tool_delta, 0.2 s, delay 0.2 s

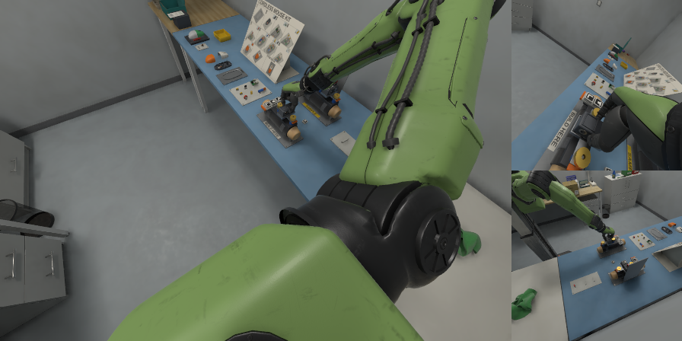R 136 514 587, -2 100 -1, -53 0 85, 15, tips 15 26 124, 15 68 125, 7 45 63, -10 42 56. Base. Camera 662, 0 88 48, 100 0 0

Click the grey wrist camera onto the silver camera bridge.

R501500502501499501485t504537484i507464484m500500500r500500500 B500500500
